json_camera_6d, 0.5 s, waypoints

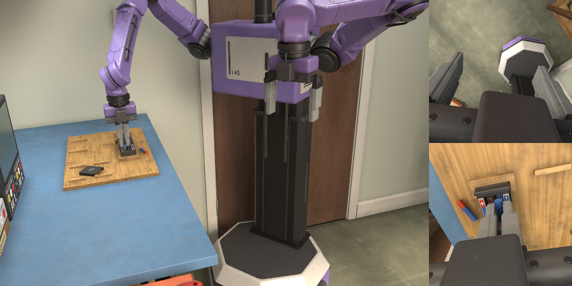R -287 -5 1265, 4 93 38, -96 14 -25, 9. L 172 -70 887, 4 93 38, -80 -19 56, 94. Camera 526, -4 -93 -38
{"right": {"position": [-0.287, -0.005, 1.265], "rotation": [0.285, 0.350, -0.892, -0.958, 0.143, -0.250], "gripper": 0.009}, "left": {"position": [0.172, -0.070, 0.887], "rotation": [-0.592, 0.325, -0.737, -0.805, -0.194, 0.561], "gripper": 0.094}}

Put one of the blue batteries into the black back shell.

{"right": {"position": [-0.286, 0.005, 1.269], "rotation": [0.284, 0.344, -0.895, -0.958, 0.140, -0.251], "gripper": 0.005}, "left": {"position": [0.172, -0.070, 0.887], "rotation": [-0.591, 0.326, -0.738, -0.806, -0.194, 0.560], "gripper": 0.094}}
